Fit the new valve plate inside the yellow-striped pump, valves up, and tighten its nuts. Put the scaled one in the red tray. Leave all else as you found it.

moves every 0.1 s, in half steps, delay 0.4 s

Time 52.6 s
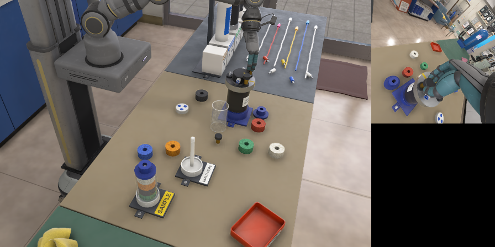C541 R553658503501600500489500401021t513522604i518556606m504555605e475607542

R500498498500420500500t501511498i499492498m500498499
R500498498500390500500t501511497i499492498m500497499
R498498498500370500500t501513496i499491497m500496498
R498500500502362500500t501515495i500490497
R498500500502360500500t501517494i500488496m500495498
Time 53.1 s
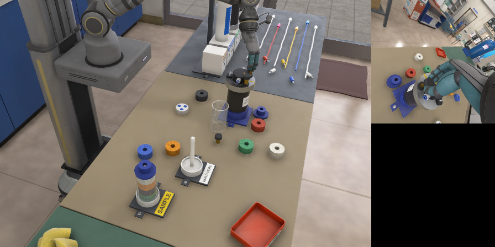C541 R553658503500600500509500400017t513524604i518555605m503553605e472601542

R500502500500360498500t501518494i500486496
R502500500500360498500t502519493i499484495m501493498
R502498500502360498500
R502496498504360498500i499485495
R502496498504364496500
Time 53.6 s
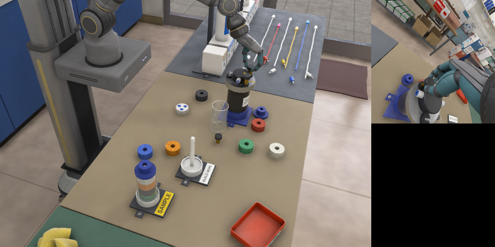C541 R553658503498600501586502448016t513526604i518556605m503553605e457588532

R500496498504380496500
R500498498504402498500
R500498500504438500500t503522492i498487495
R498500500
R498498500502490500500
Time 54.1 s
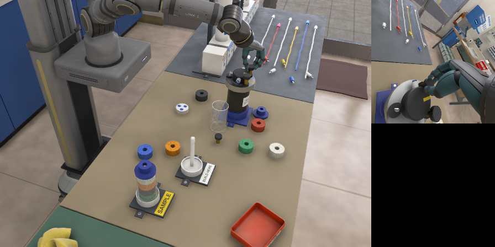C541 R553658503499600499590501544016t512524604i519554605m504552605e454601507

hold
Rt500515495i500491497m500498498
hold
Rt500508498i500495499m500499499
R498498502500502500500t501500500i500499500m500499500
